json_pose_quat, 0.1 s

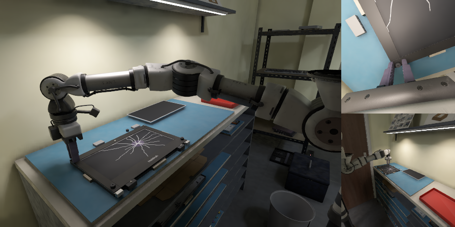R 870 247 42, 0 0 -100, -96 28 0, 21. Base. Camera 337 512 376, 50 -79 -36, -85 -53 -2
{"arm": {"position": [0.870, 0.247, 0.042], "rotation": [0.001, 0.602, -0.799, -0.001], "gripper": 0.021}, "base": [0.000, 0.000, 0.000]}

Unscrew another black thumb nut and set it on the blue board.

{"arm": {"rotation": [0.002, 0.619, -0.786, -0.001], "gripper": 0.007}}
